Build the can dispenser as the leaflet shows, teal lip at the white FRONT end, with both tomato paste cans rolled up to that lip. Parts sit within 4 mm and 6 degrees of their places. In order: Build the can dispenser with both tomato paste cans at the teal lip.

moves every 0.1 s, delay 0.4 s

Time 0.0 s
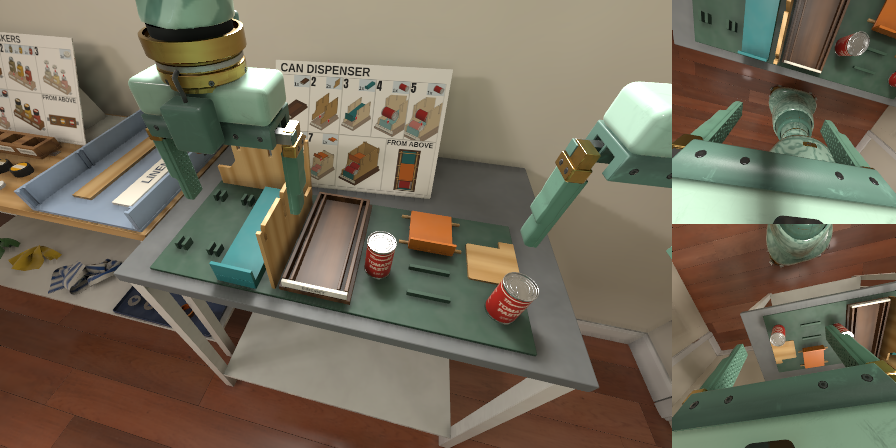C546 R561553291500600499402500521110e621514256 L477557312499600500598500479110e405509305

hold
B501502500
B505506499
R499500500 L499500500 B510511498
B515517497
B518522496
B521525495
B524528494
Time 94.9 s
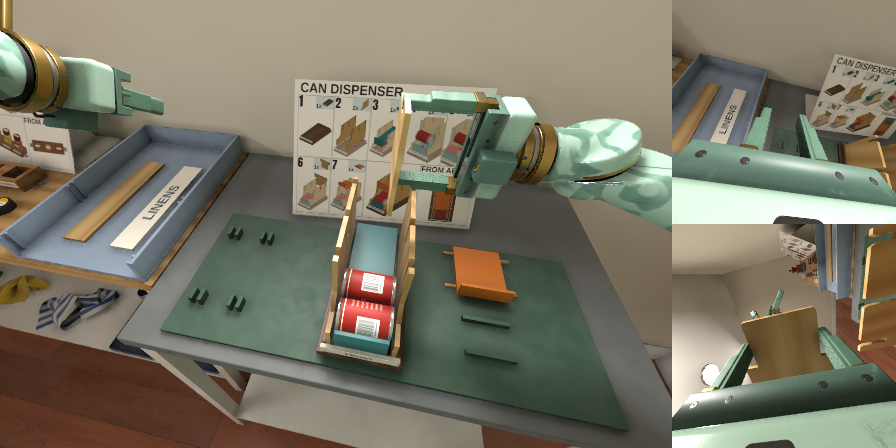C546 R520550330402500518500600500091e620555264 L435550356517557580598500479036e368538272

hold
R500500500
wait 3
R500499499500500499500
R500499499500499499500
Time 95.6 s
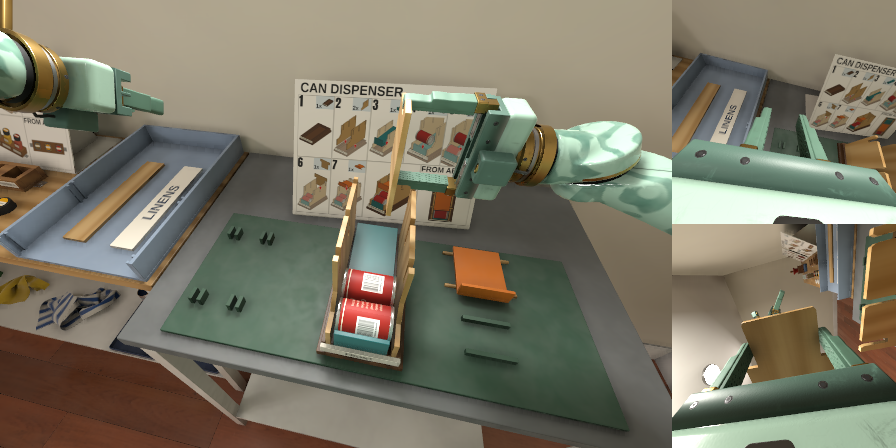C546 R520550330402499519499600500091e620556264 L435550356517557580598500479036e368538272

hold
hold
hold
hold
hold
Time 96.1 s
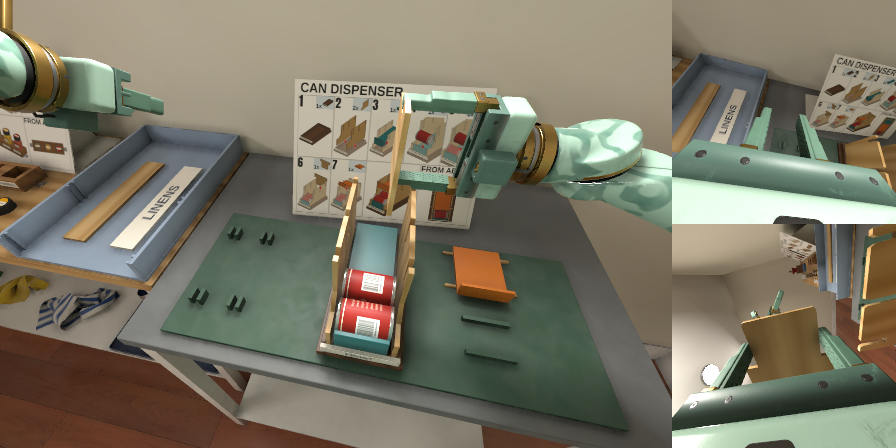C546 R520550330402500518500600500091e620555264 L435550356517557580598500479036e368538272

hold
R500500500501501500500
hold
R500500499500500500500
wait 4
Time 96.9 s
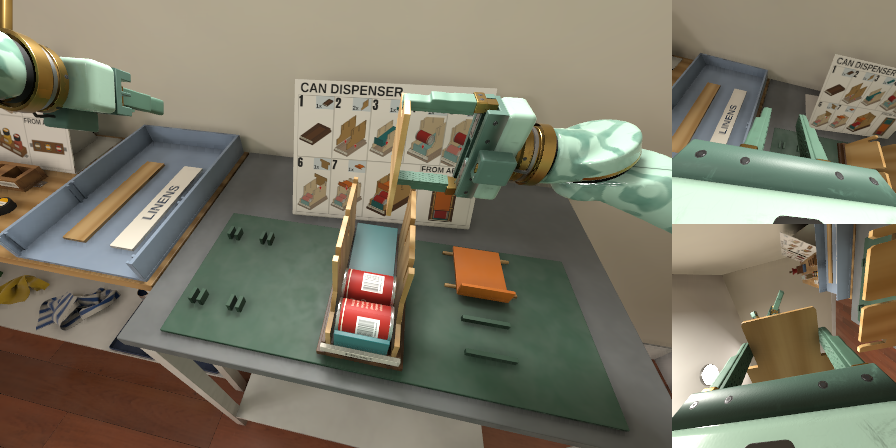C546 R520550330402500518500600500091e620555264 L435550356517557580598500479036e368538272

hold
R499499499
hold
R500499500
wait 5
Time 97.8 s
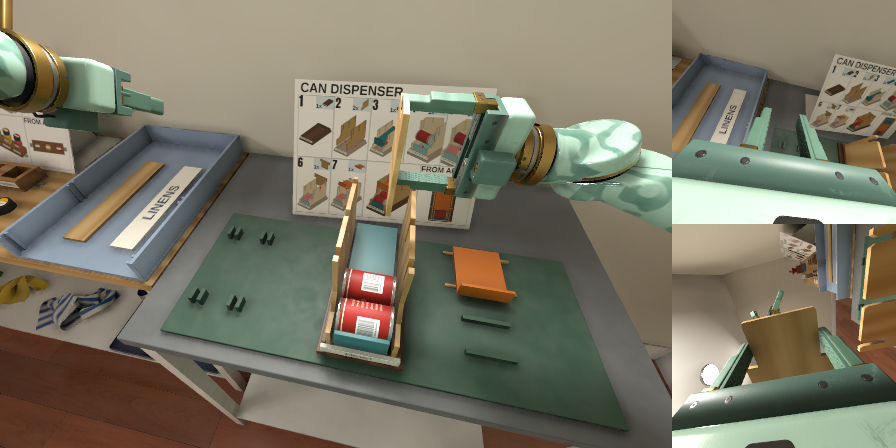C546 R520550330402500518500600500091e620555264 L435550356517557580598500479036e368538272

R500499499500500501500
hold
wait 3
R500500499500499499500
hold
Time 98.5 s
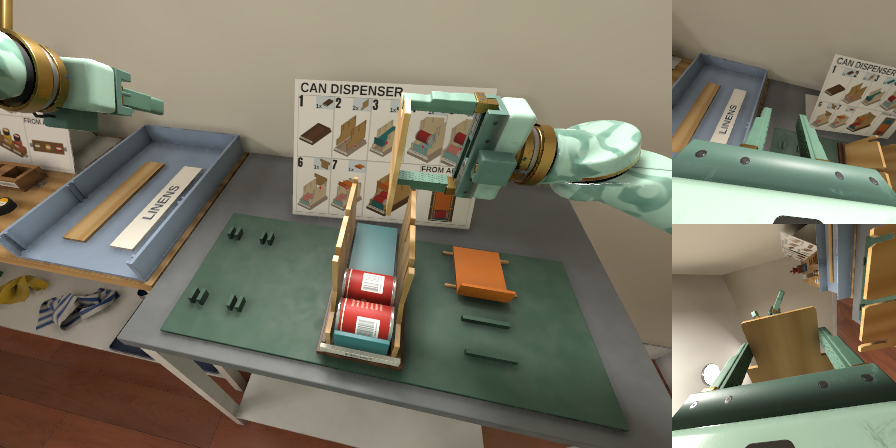C546 R520550330402499518499600500091e620556264 L435550356517557580598500479036e368538272

R500500500
hold
hold
hold
hold
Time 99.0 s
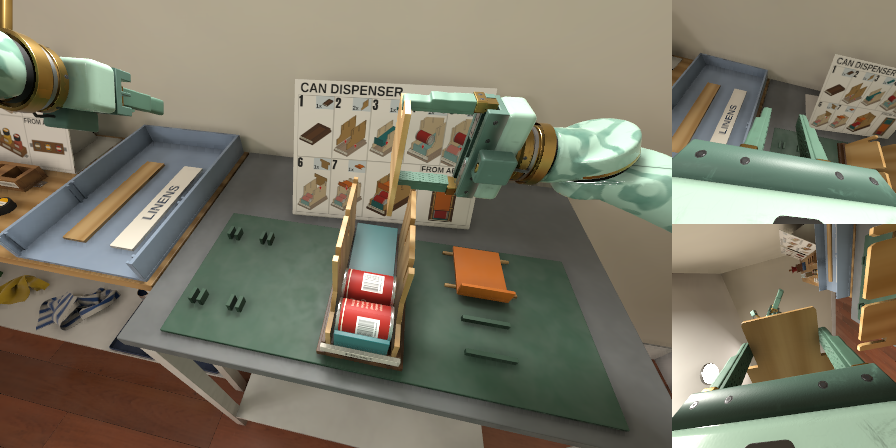C546 R520550330401500517500600500091e620555264 L435550356517557580598500479036e368538272

hold
R500499499500501500500
hold
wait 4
R500499500500500501500
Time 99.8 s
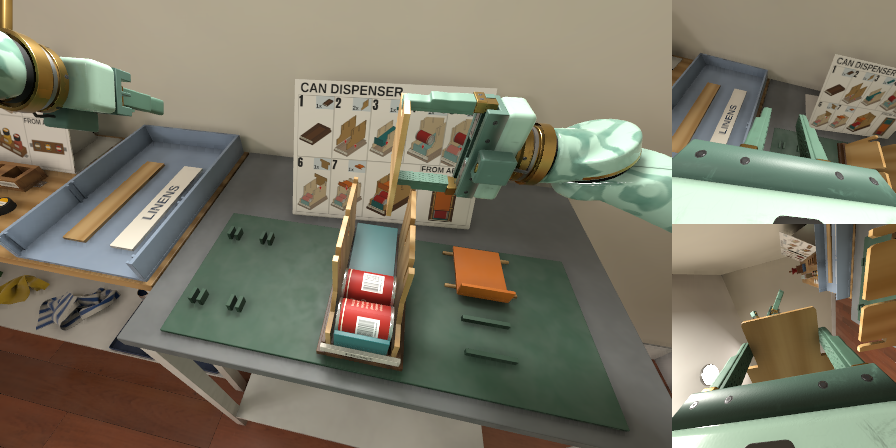C546 R520550330402500518500600500091e620555264 L435550356517557580598500479036e368538272

hold
hold
hold
hold
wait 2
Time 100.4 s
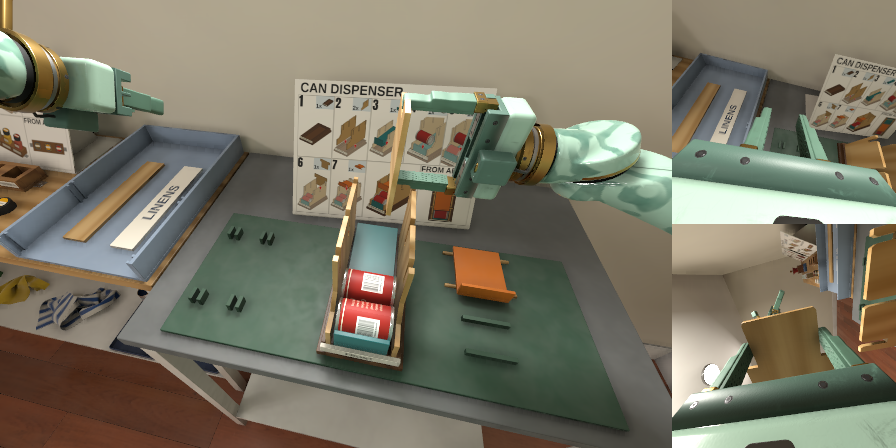C546 R520550330402500518500600500091e620556264 L435550356517557580598500479036e368538272

hold
R500500499
R500500499500500499500
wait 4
R500499500500499501500
hold
hold
hold
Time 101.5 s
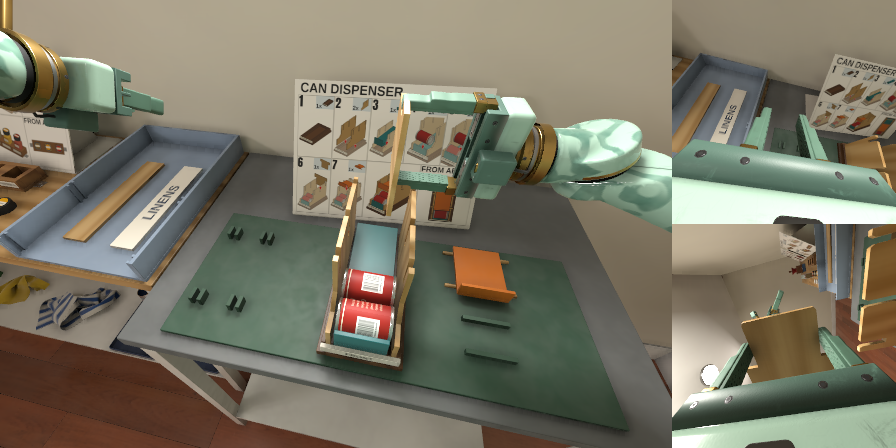C546 R520550330402500518500600500091e620555264 L435550356517557580598500479036e368538272

hold
hold
hold
hold
R501499499500501500500
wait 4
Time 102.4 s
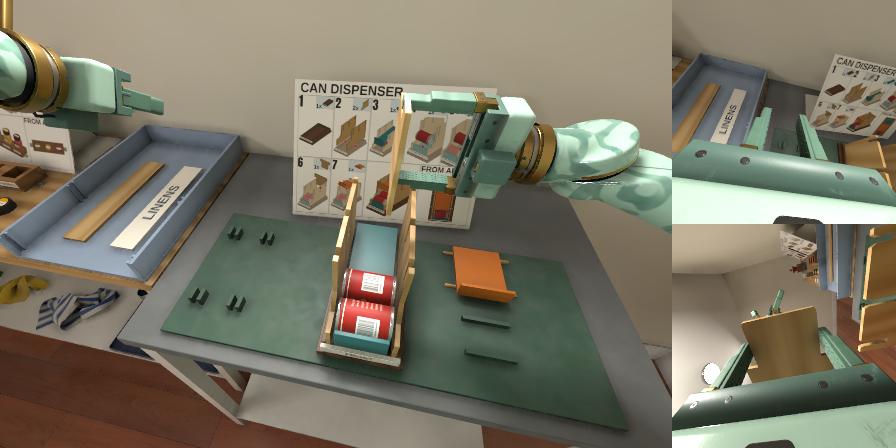C546 R520550330402500517500600500091e619556265 L435550356517557580598500479036e368538272

hold
R499500499
hold
hold
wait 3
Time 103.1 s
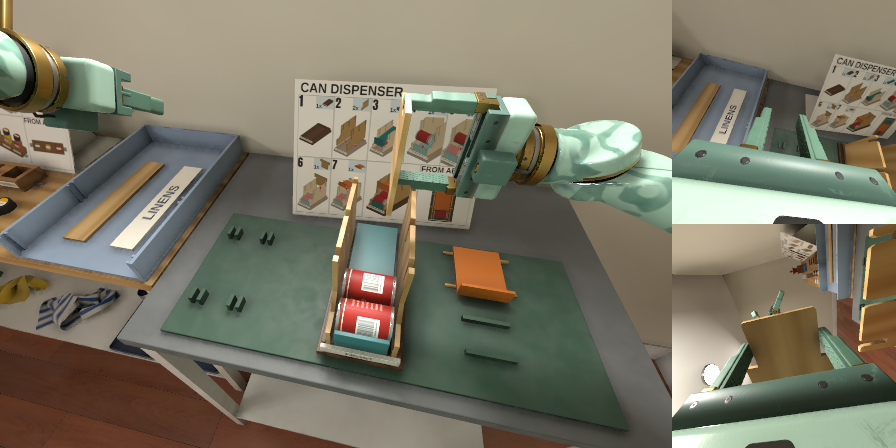C546 R520550330402500518500600500091e620556264 L435550356517557580598500479036e368538272

hold
R500499499500499499500
hold
hold
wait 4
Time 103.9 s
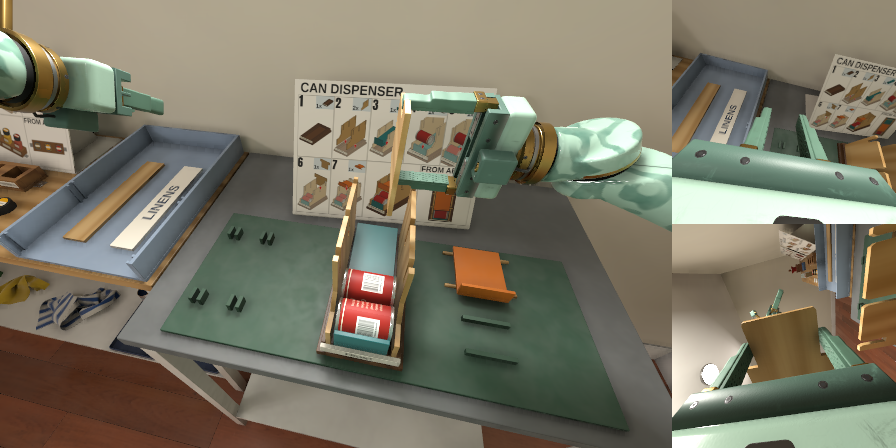C546 R520550330402501517501600500091e620555264 L435550356517557580598500479036e368538272

R500499500500501500500
hold
hold
R500500499501500501500
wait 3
R500499499499500500500
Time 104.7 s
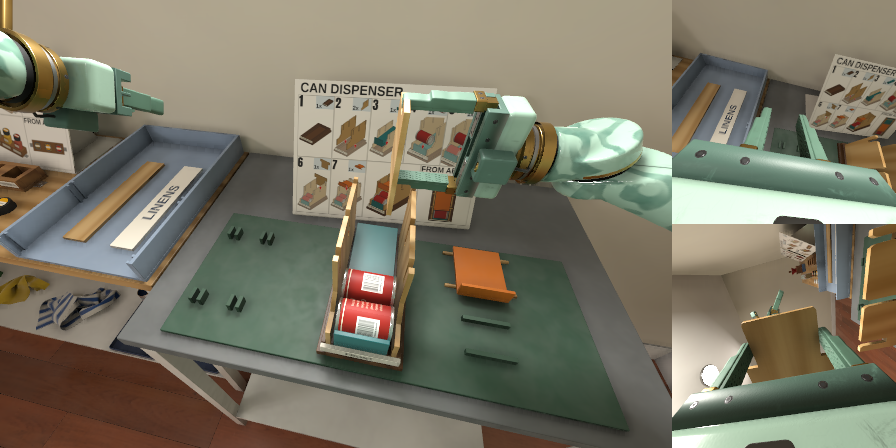C546 R520550330402501518501600500091e620555264 L435550356517557580598500479036e368538272

hold
hold
hold
hold
hold
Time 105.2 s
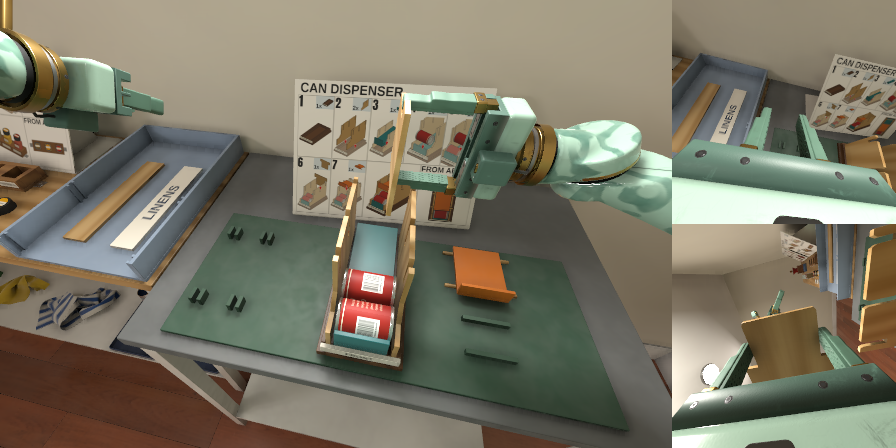C546 R520550330402500518500600500091e620556264 L435550356517557580598500479036e368538272

hold
R500500500
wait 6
R500499499500499499500
hold
hold
hold
hold
hold
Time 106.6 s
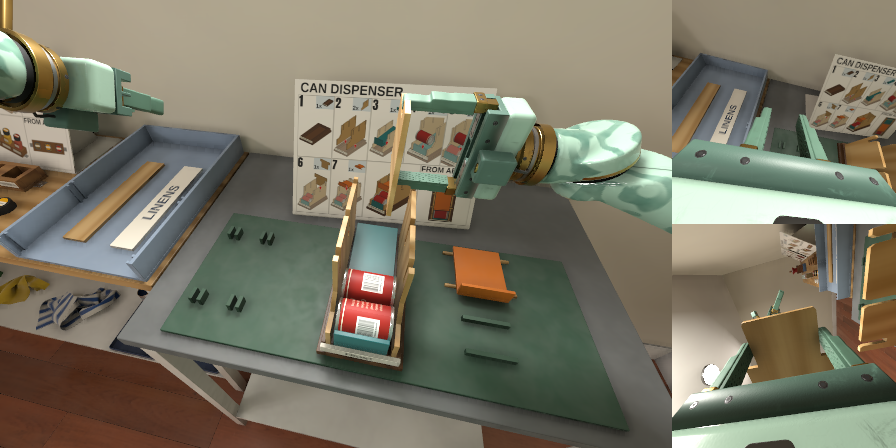C546 R520550330402500518500600500091e620555264 L435550356517557580598500479036e368538272

hold
hold
R500500499501501501500
hold
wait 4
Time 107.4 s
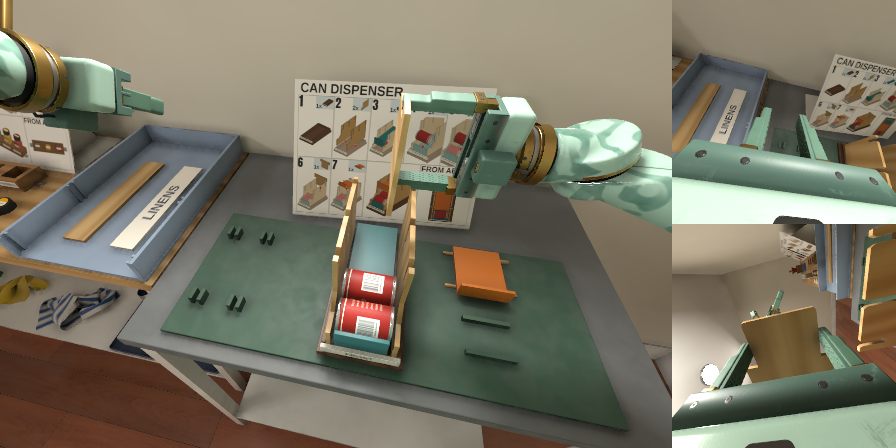C546 R520550330402500518500600500091e620555264 L435550356517557580598500479036e368538272

hold
R499499500499499500500
hold
hold
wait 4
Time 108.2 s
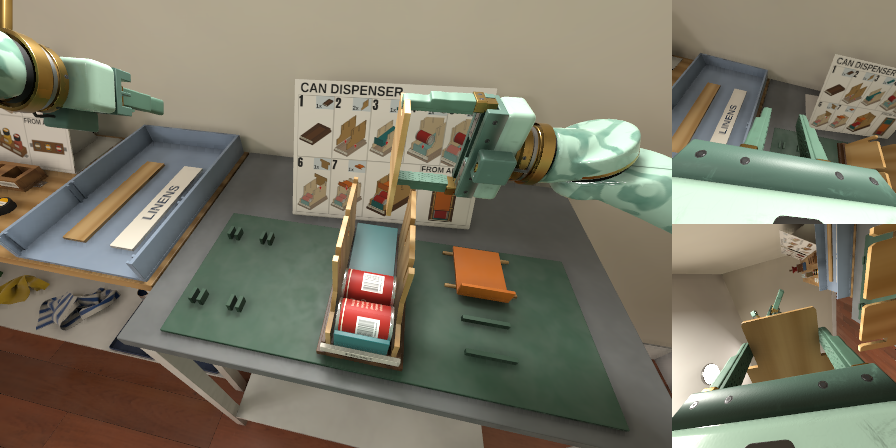C546 R520550330402500517500600500091e619556265 L435550356517557580598500479036e368538272

R501499499501501500500
hold
hold
hold
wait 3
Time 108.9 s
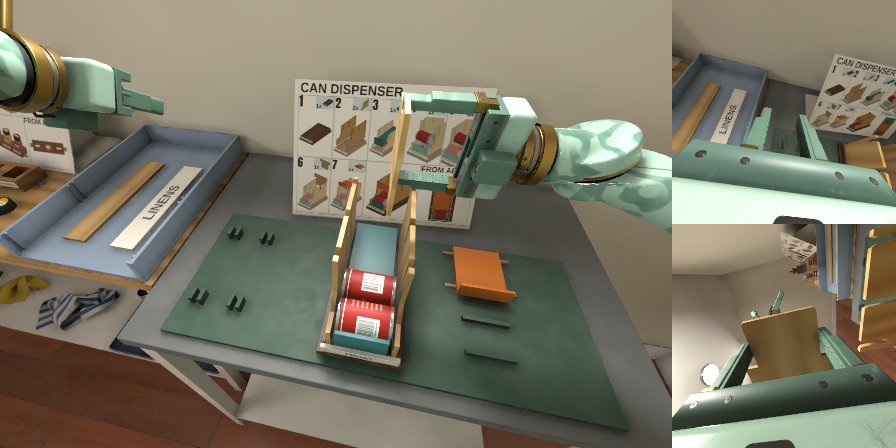C546 R520550330402500518500600500091e620556264 L435550356517557580598500479036e368538272

R500500500499499500500
hold
R500500499500500500500
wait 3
R499499500
hold
